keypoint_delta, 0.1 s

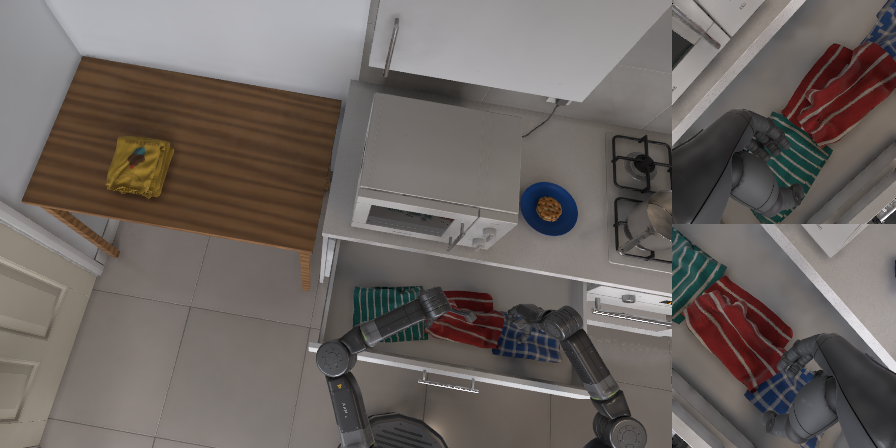R 616 1464 191, -7 90 -44, -8 43 90, 50, tips 15 15 124, 24 79 125, 6 79 125, -10 40 66, -21 39 59. L 356 1463 227, -6 90 -44, -36 -43 -83, 44, tips 15 -18 124, 21 -77 125, 4 -77 125, -12 -76 122, -28 -78 109. Base. Camera 2441, 5 94 34, 100 -5 0

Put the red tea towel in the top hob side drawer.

R497512503501503503501502514t500499500i500501500m500501500r500500500l500500500 L508512493507508512503498502t501493499i500504500m500502500r500501500l500501500 B500500500
